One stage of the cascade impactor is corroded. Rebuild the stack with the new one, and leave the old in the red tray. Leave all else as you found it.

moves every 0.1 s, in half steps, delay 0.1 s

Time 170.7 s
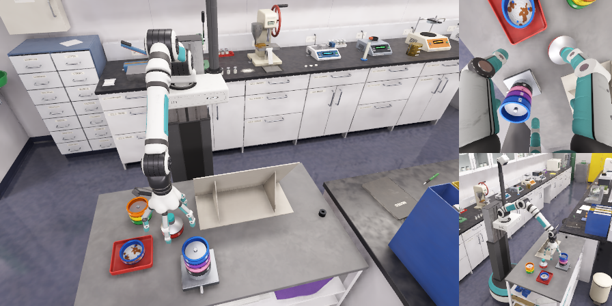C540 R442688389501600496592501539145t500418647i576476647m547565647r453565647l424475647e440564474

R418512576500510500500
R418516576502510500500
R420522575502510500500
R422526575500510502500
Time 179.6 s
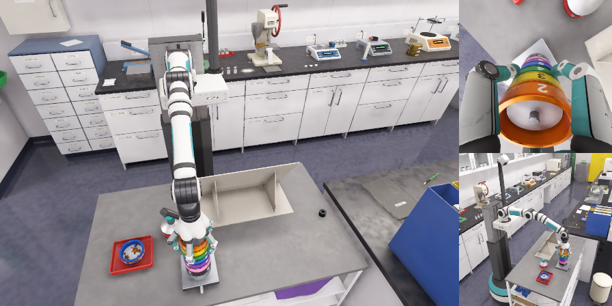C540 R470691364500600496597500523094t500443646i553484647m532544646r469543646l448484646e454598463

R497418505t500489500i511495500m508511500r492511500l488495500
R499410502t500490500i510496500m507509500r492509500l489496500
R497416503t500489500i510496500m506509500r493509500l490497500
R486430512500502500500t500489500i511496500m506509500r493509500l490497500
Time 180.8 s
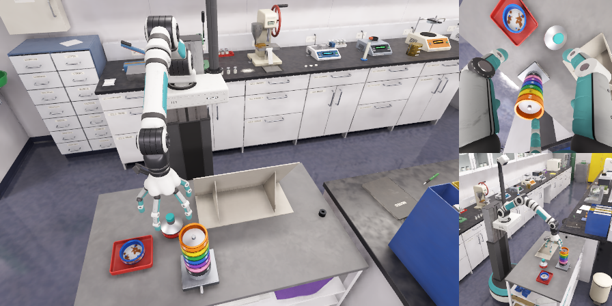C540 R446668386500600495599500511146t500419647i577475647m548565647r453565647l423475647e443557479

R470562579502510500500
R479574573500508500500
R483582566500506500500
R487586555500506502500
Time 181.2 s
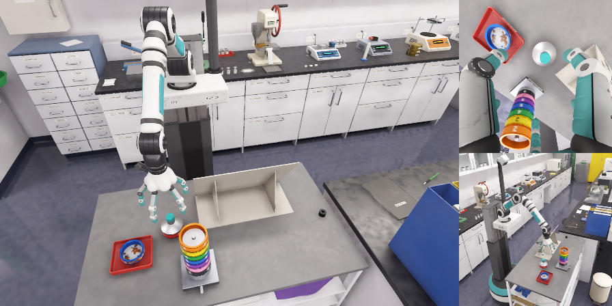C540 R441684402500600495600500505146t500419647i577475647m548565647r453565647l423475647e441554481

R490586542
R492576527500502500500
R496562516500502500500
R498542507
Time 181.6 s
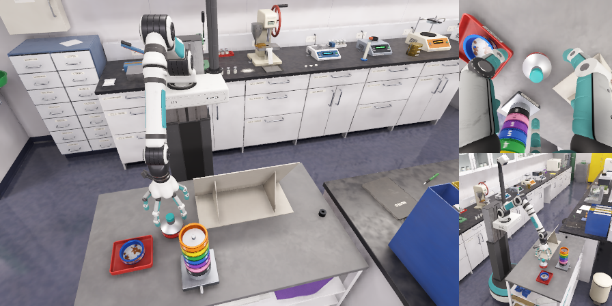C540 R439701408500600496600500502146t500419647i577475647m548565647r453565647l423475647e440560477

R499524502
R499510502
R499502502
hold
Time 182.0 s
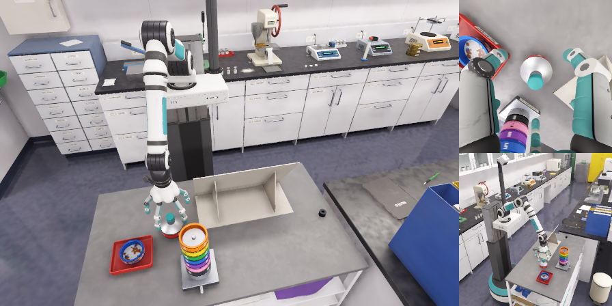C540 R439704408499600495600501502146t500419647i577475647m548565647r453565647l423475647e440562475

hold
R499512502t500504500i497501500m499498500r502498500l503501500
R498526500t500507500i494502500m496495500r504495500l506502500
R498538500t500510500i491503500m495493500r505492500l509503500
R498544500t500510500i490503500m494491500r506491500l510503500
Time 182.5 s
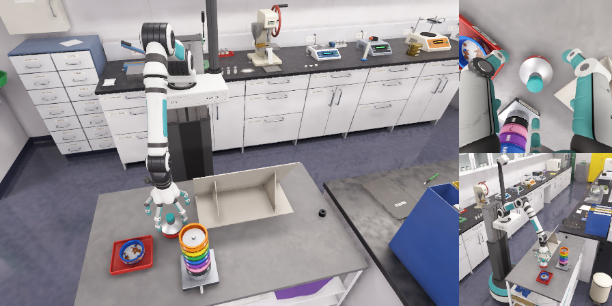C540 R439708408499600496600501502137t500424647i573476647m545562647r455562647l427476647e440566473

R498552500i489504500m494491500r506491500l511504500
R498554500498500499500t500505500i489504500m493491500r507491500l511504500
R498552500t500504500i489504500m493491500r507491500l511504500
R499550502t500506500i489503500m493491500r507491500l511503500
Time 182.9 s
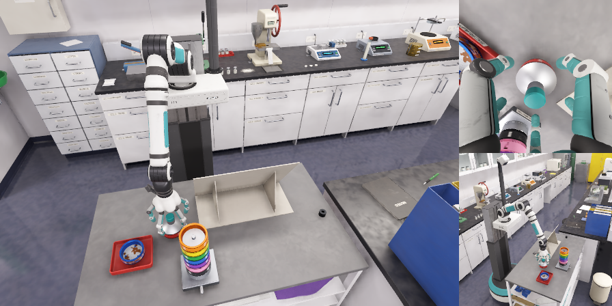C540 R439720407500600495600500502114t500433647i560481647m538552647r462552647l440481647e440575469

R500544502t500507500i489503500m493491500r507491500l511503500
R500538502t500508500i489504500m493491500r507490500l511504500
R499528502t500508500i489504500m493491500r507490500l511504500
R498516500t500509500i500500499m497496500r503496500l501500500
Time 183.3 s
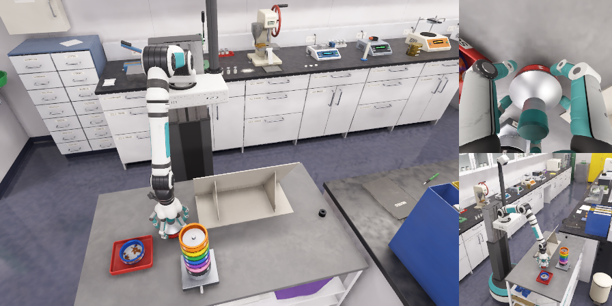C540 R439730408500600495600500502091t500441647i549484647m530542647r470541647l452484647e440581466

R499508502t500510500i500499500m500500499r500500499
Rt500511500
Rt500506499i490503499m494491498r506491498l511504498
Rt500518495i471510491m482474490r518474490l530510490
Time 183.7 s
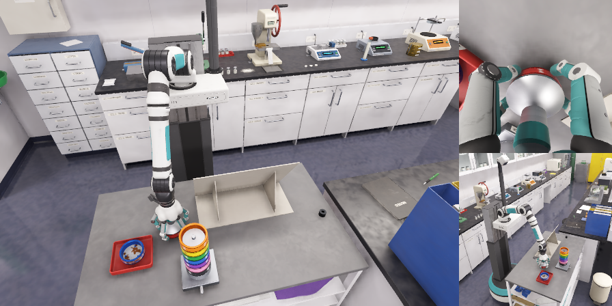C540 R439731408500600495600500502086t500449647i550484647m530542646r471541646l451484647e439582466

R500496502t500530489i456515480m472461479r528461479l544515479
R500488502t500534486i453516476m471459475r530459474l547516475
R500474502t500534487m471460476r529460476l546516476
R500452498
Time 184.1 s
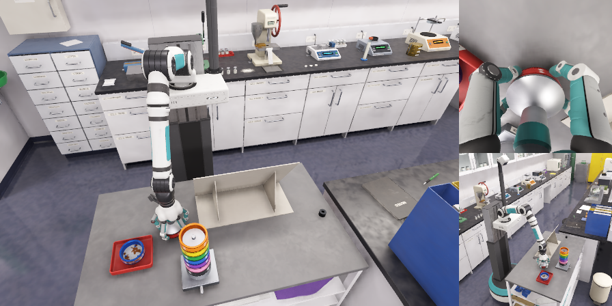C540 R439731408500600495600500502082t500450646i548485646m528540646r472539646l454485646e440581466

R500434498
R501408498
R505392495
R509386485500498500500
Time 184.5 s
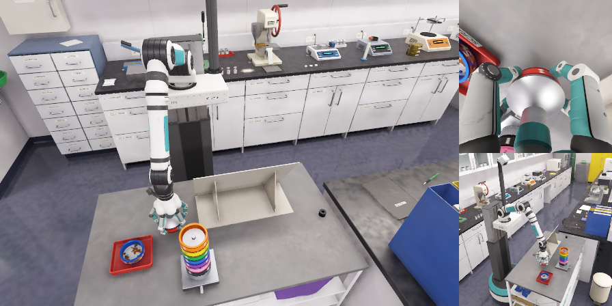C540 R439716407500600494600500502082t500450646i548485646m528540646r472539646l454485646e440568472

R514390480500496500500
R518392473500494500500l545517477
R523396468500494500500
R529400460500494500500
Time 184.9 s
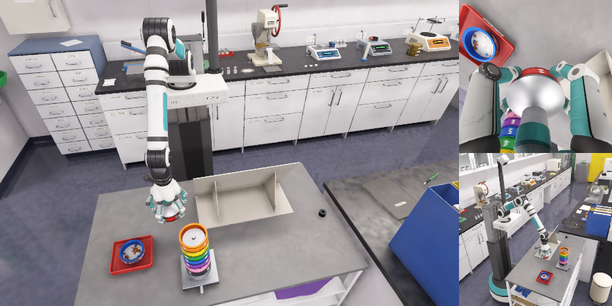C540 R443693402500600494600500505082t500450646i548485646m528540646r472539646l454485646e442557479

R534404453500494500500
R538410445502494500500
R541416440500492500500
R546424435500490500500
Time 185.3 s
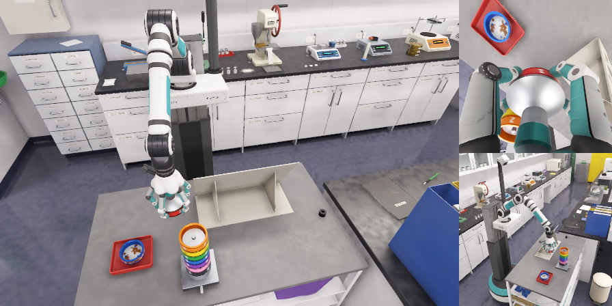C540 R451674391500600495600500510082t500450646i548485646m528540646r472539646l454485646e446556480

R549434430500490500500
R552450425500490500500
R554466425500490498500
R547482433498490499500
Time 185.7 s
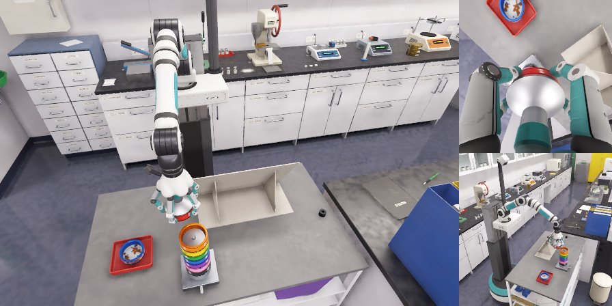C540 R462663376500600496598501517082t500450646i548485646m528540646r472539646l454485646e451568473

R538494443498492500500
R524504463498494500500i454516477r530461476l545518477
R512512483
R505508495
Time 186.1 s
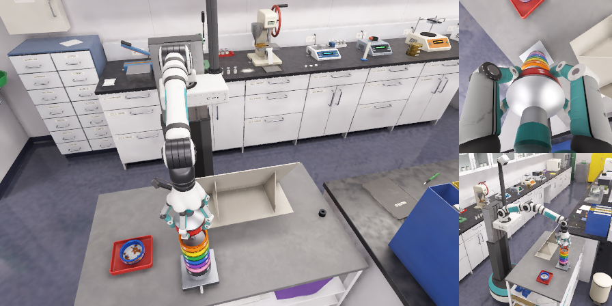C540 R470664365500600496597501523082t500451646i548485646m528540646r473539646l454486646e454581467

R502504500
R498498500
hold
hold
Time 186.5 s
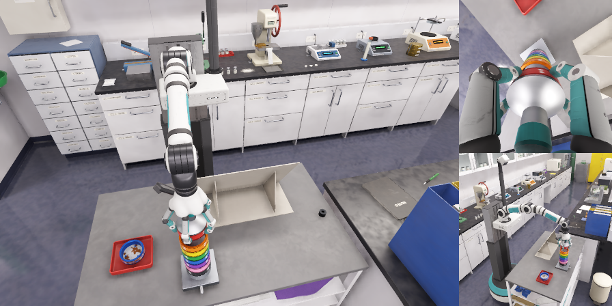C540 R470666364500600495597501523082t500451646i548485646m529540646r473539646l454486646e454583466

hold
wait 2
R497492505i454517477m471460477r529460476
hold
hold
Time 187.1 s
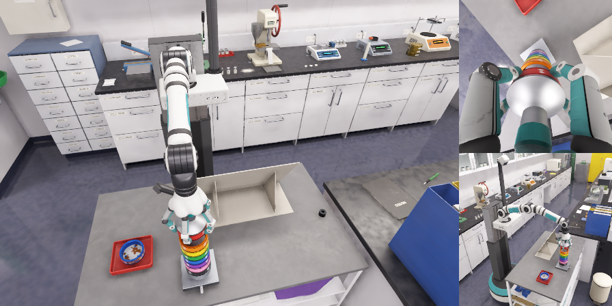C540 R470666364500600495597501523082t500451646i548486646m528540646r473539646l454486646e454582467

Rm470460476
hold
R497494505
R497504503
R499514502
R499524502
R499528502
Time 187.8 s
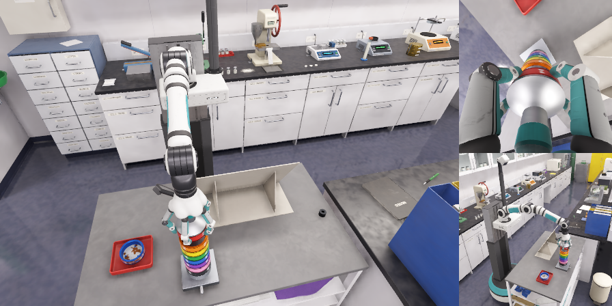C540 R470669364500600495597501523082t500451646i548486646m528540646r473539646l454486646e454584466

R499524502
R499514502
R497508505
R497504505
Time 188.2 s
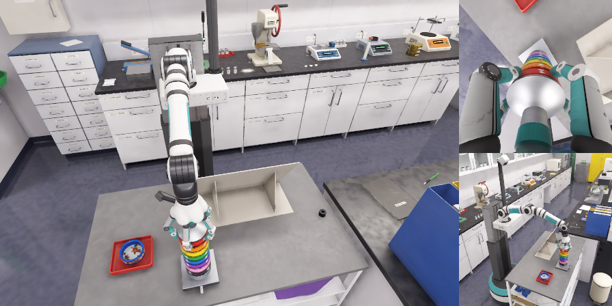C540 R470675364500600495597501523082t500451646i548486646m528540646r473539646l454486646e454587465

hold
hold
R499502502t500525492i464514485m476468485r523468485l535514485
R499498502t500509498i487505497m491488497r508488497l513505497
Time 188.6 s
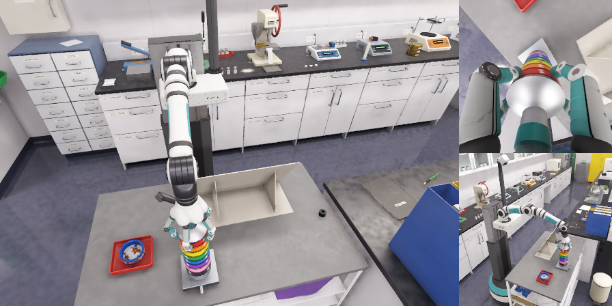C540 R470675364501600495597500523082t500451646i548486646m528540646r473539646l454486646e454587465

Rt500499500i500500501m500500501r500500501l500500501
hold
R499498502i501500500m501500500r500501500l500501500
R499496502t500500499m500500499l500500499
R499480502t500498500i502499499m501502499r499502499l498500499
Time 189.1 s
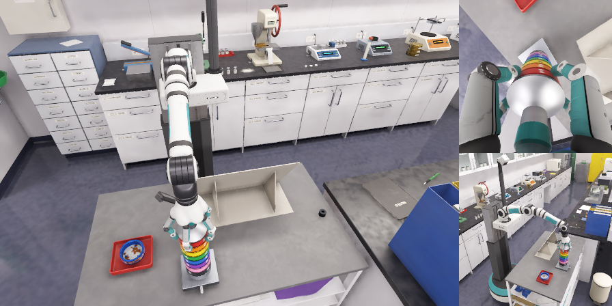C540 R470675364501600495597500523087t500448646i551485647m530542647r471542647l452485647e454587465

R499460502t500493500i505498499m504505499r495506499l493497499
R497432505t500489501i509496500m507508500r493509500l489496500
R497412505t500489500i511495500m507509500r492509500l488496500
R499400502t500492500m506507500r494507500l491497500
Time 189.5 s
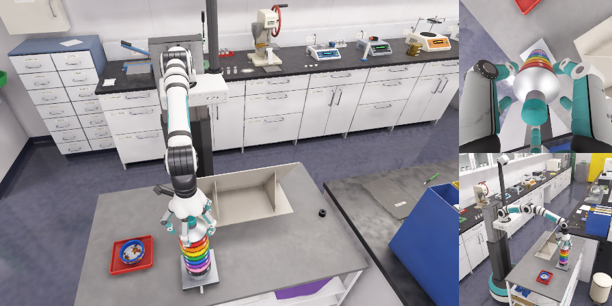C540 R470662364501600495597501523106t500438647i558482647m536549646r465549647l442482646e454581467

R497404505m503504500l495498500
R497420513
R494438524
R491458546
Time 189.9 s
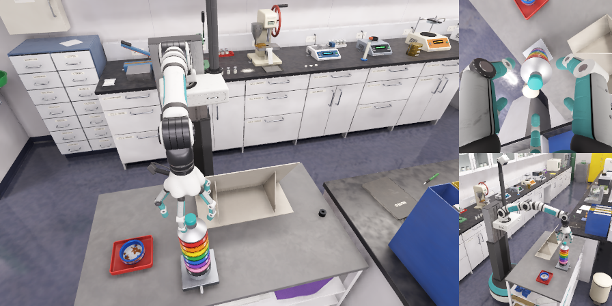C540 R470645366500600495597501523115t500434646i563480646m538553646r462553646l438480647e453573470

R489472563
R487480580
R484484593
R484486593
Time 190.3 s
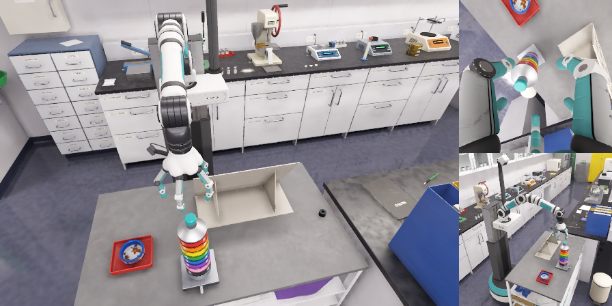C540 R467640382501600494597501523115t500434646i563480646m538553646r462553646l438480647e451552484

R485488580
R488490561
R491494539
R496496524
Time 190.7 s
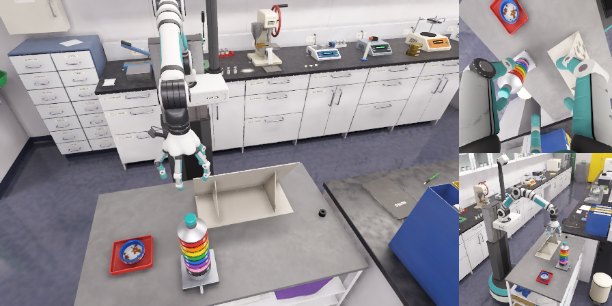C540 R465638396501600494597501523115t500434646i563480646m538553646r462553646l438480647e449542494

hold
hold
hold
hold
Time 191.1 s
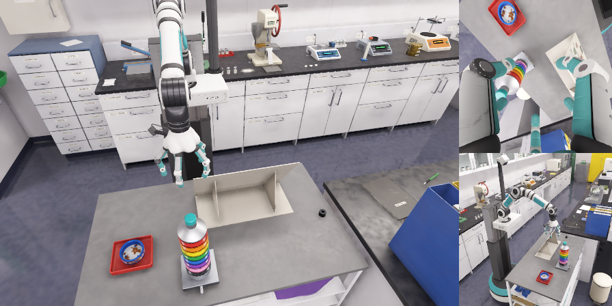C540 R465638397500600495597501523115t500434646i563480646m538553646r462553646l438480647e449541495

hold
R498498500
hold
hold
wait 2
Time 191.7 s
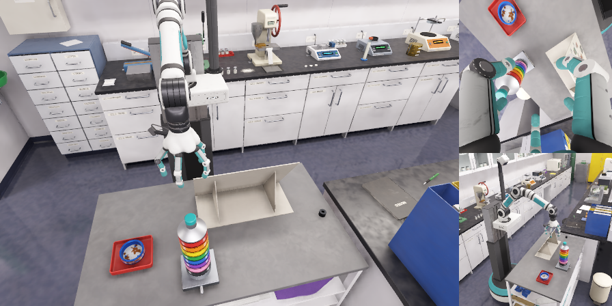C540 R465638396500600495597501523115t500434646i563480646m538553646r462553646l438480647e449541495

hold
hold
hold
hold
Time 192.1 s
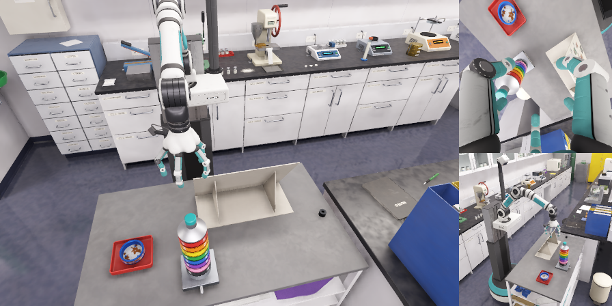C540 R465638396500600495597501523115t500434646i563480646m538553646r462553646l438480647e449541495

hold
hold
hold
hold
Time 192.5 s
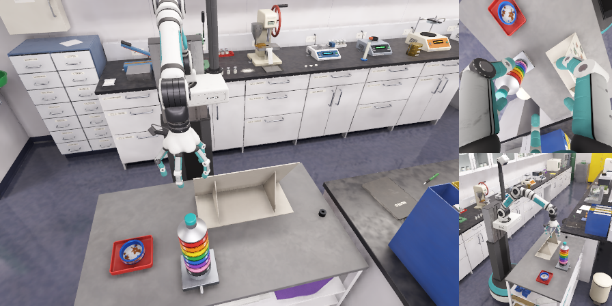C540 R465638396500600495597501523115t500434646i563480646m538553646r462553646l438480647e449541495

done
